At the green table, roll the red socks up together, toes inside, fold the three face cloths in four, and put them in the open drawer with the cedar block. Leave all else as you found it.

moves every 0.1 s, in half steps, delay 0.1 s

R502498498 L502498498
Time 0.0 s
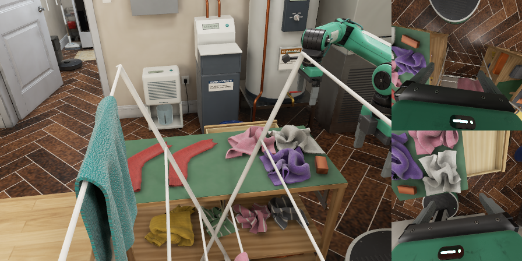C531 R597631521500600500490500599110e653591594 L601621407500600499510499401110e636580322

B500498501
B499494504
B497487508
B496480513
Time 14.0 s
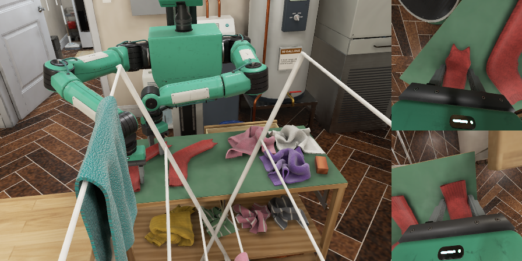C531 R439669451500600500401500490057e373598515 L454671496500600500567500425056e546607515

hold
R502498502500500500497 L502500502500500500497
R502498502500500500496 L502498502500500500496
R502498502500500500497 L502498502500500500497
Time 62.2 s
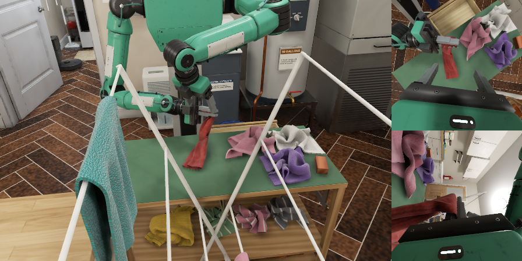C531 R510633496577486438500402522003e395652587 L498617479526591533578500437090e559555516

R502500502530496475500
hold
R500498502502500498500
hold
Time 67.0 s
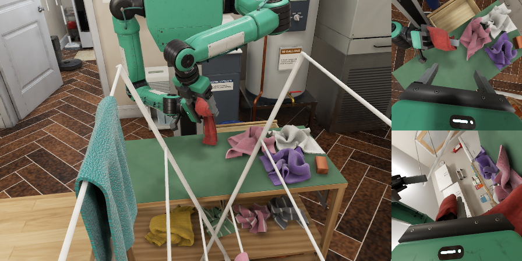C531 R510633496577486438541586531004e424655611 L498617479526591533578500437090e559555516

R500498502539492469500
R500498500539492469500
R500498500539494469500
R500498502539494469500
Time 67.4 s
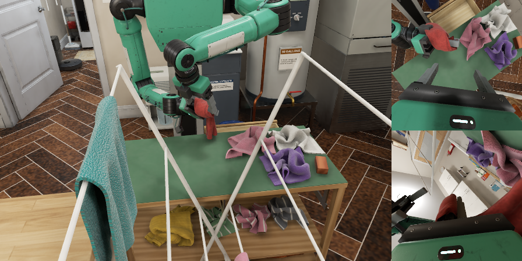C531 R510633496577486438556561556004e430655614 L498617479526591533578500437090e559555516

R502498502539492469500
R500498502539492469500
R500498502539494469500e518496504
R500498502539494469500e497500495
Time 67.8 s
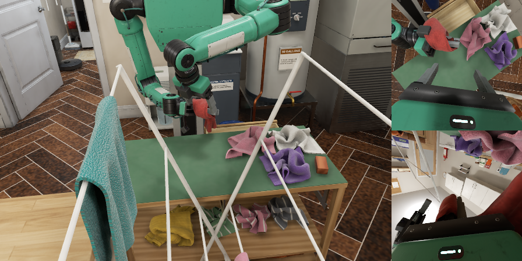C531 R510633496577486438563527572004e435654616 L498617479526591533578500437090e559555516

R500498502539492469500
R498498502539492469500e510498500
R500498502539494469500e495502495
R502498502539494469500e493502493
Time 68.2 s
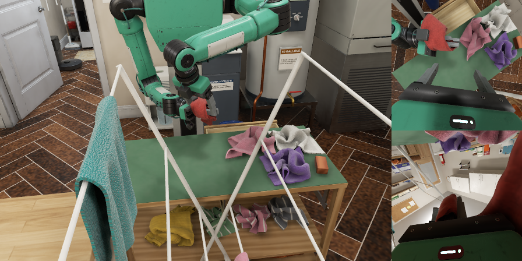C531 R510633496577486438561490578004e435654616 L498617479526591533578500437090e559555516

R500498502539492469500
R500498502539492469500e505500497
R500498502539494469500e493502493
R500498502539494469500
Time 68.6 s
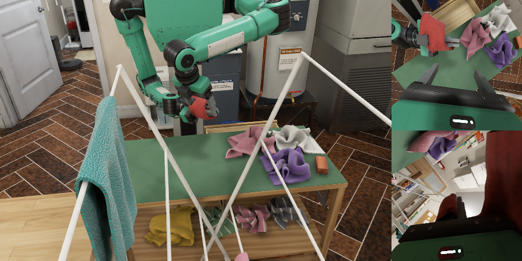C531 R510633496577486438551454573004e435654616 L498617479526591533578500437090e559555516

R498498502539492469500e508498500
R500498502539492469500e491502492
R502498502539492469500
R500498502537494471500
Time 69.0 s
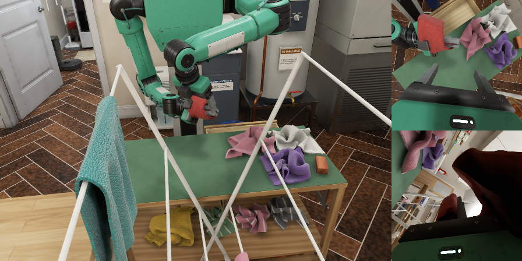C531 R510633496577486438532425557004e435653616 L498617479526591533578500437090e559554516

R500498502522496482500
R502498502507498493500
hold
hold
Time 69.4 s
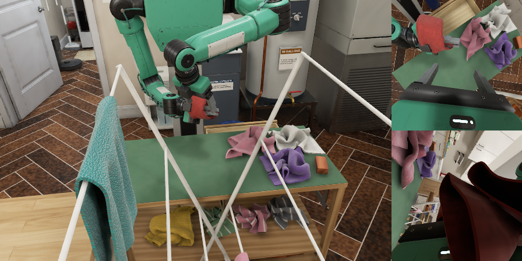C531 R510633496577486438522414547004e437653617 L498617479526591533578500437090e559554516

hold
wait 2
R497498504
hold
R500498502
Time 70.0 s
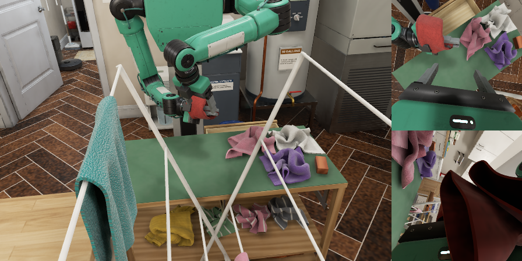C531 R510633496577486438522414547004e437653617 L498617479526591533578500437090e559554516

hold
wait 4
R500498502484504517500
R500500502469506532500
R500500502464506537500e469508481
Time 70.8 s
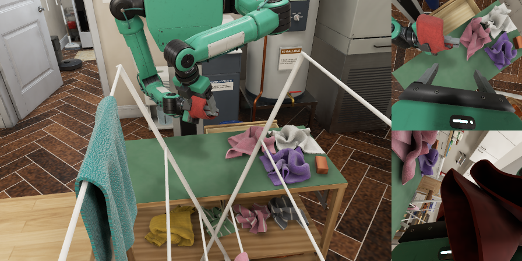C531 R510633496577488437533424555004e435653616 L498617479526591533578500437090e559554516

R500500502463506539500
R500500502463506541500
R499500504463504541500
R499500504461502539500
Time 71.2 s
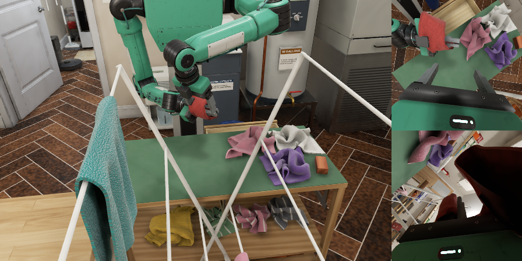C531 R510633496577495437555455571004e430655613 L498617479526591533578500437090e559555516

R500500502461502539500
R498500500463502539500
R500500502463500541500
R499502504463500541500
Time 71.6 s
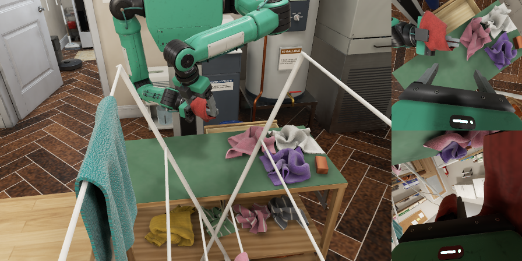C531 R510633496578501437563495578004e424655609 L498617479526591533578500437090e559555516

R500500502463500539500
R500500502461498539500e468502469
R500500502461496539500
R500500502463496541500
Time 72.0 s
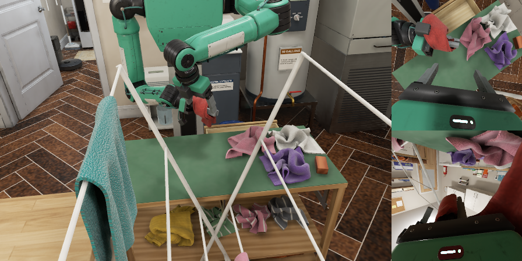C531 R510634496578507437557536574004e418656605 L498617479526591533578500437090e559555516

R500500502463496539500
R499502504463494539500
R500500502463494539500
R500500502463494539500e465494460
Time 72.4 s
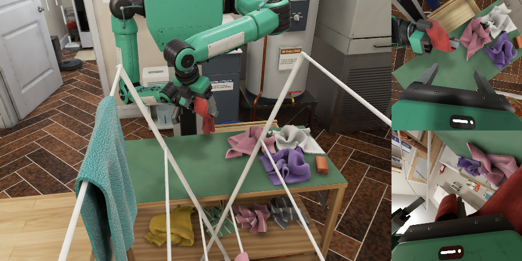C531 R510634496577513437538570561004e412655599 L498617479526591533578500437090e559555516

R500500502463492539500
R499500504465490540500
R499502504463490541500
R500502502463490541500
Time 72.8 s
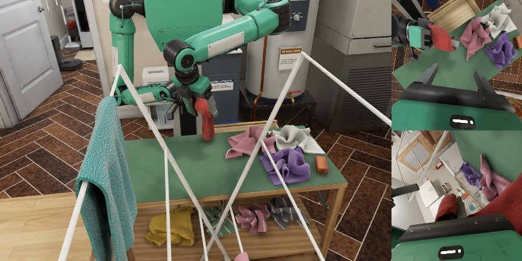C531 R510634496576519438509591540004e405654591 L498617479526591533578500437090e559554516

R500500502463488539500
R498498502464488537500
R497500504465486540500
R499500504465486540500
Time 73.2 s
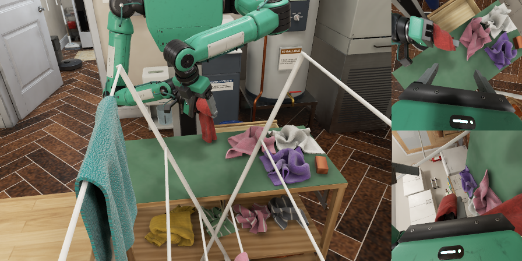C531 R510634496575525439478597513004e397651581 L498617479526591533578500437090e559554516

R500502502463486539500
R500502502463484539500e463472439
R500500502465484540500
R500500502466482538500
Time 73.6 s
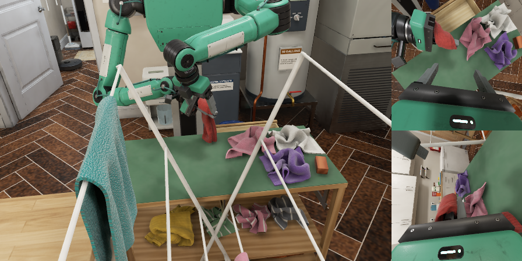C531 R510635496574531440451585483004e390645570 L498617479526591533578500437090e559554516

R499500504468482534500
R499498504479490522500
hold
R502498502500500502500
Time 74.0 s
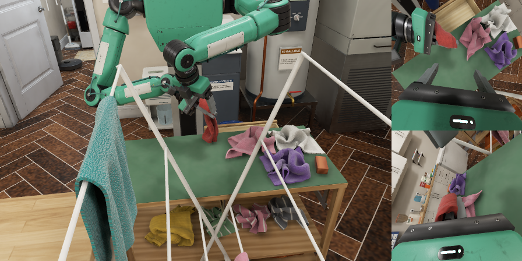C531 R509635496573534441439572467004e387642563 L498617479526591533578500437090e559554516

hold
hold
hold
hold
R500496502498496500500 L509496504504492511503
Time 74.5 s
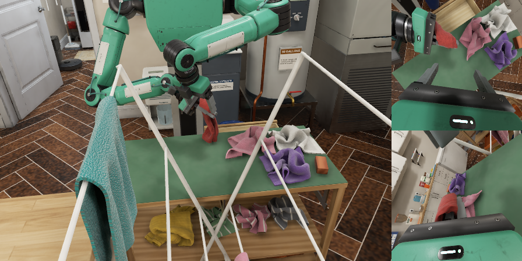C531 R510635496573535441439572467004e387642563 L498617479526591533578500437090e559554516

R499496504498492498500 L519496506508482520507
R499496504498492498500 L527498506511480525500
R499498504498492498500 L525498505511480527503
R499496504496492497500 L524494505511480525500
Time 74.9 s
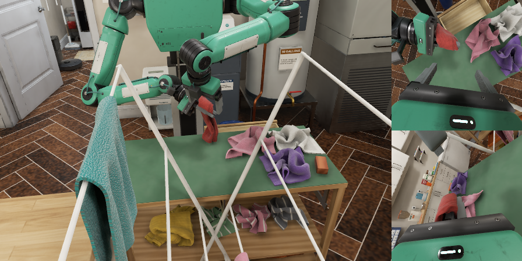C531 R509634496577532444442573463004e384639561 L503617480506591542584518449100e570559518

R497496504496492497500 L523494507511480525503
R497496504498492498500 L521494506511480525500
R497496504498492498500 L524496505511480525504
R497496504498492498500 L524494503511482525500
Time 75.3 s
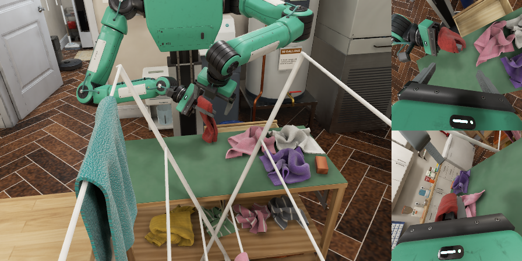C531 R509634497580530448446574459004e380636559 L507616481482586548585538464107e581564522

R497496504498492498500 L522494502511480525503
R497496504498492498500 L522492504511480525500
R498496502496492497500 L522494504509480524500
R498494500496490497500 L517498508509480524500
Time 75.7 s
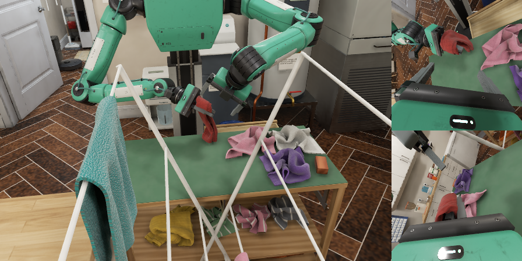C531 R508633497584527453450574455004e376633556 L512615481459576550580556480110e591570528

R498492498497488495500 L508506510511482525500
R497488495497488493500 L506510511511482525500
R499490496499488494500 L506508509511480525500
R497490495499488494500 L506508511511480525500
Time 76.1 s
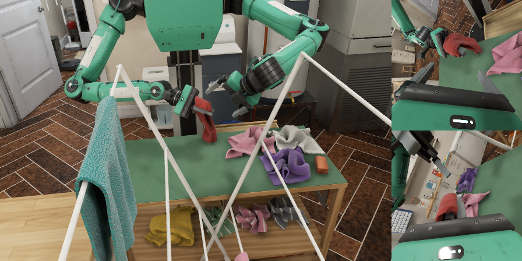C531 R508631495589523460457575450004e372626550 L514617483439562549570571497110e599578534

R497488495497488493500 L508508512511482525500e527534530
R497488495497488493500 L508508510511480525500e525532530
R497490495497488493500 L507508507511480525500
R496490497497488493500 L508508510511480525500
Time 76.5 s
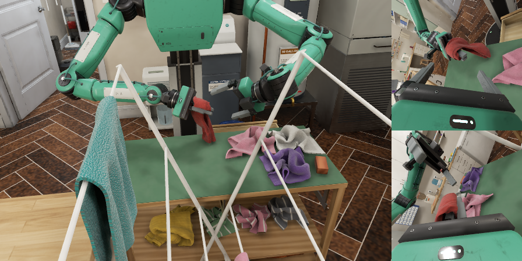C531 R507629494593518467466576445004e368617543 L516619484422546543555583512110e605586542

R495490495499488494500 L508508510511480525500
R497488495499488494500 L508506510509482524500
R497488495497488495500 L511508508509482524500
R497488495497488493500 L509508508511480525500
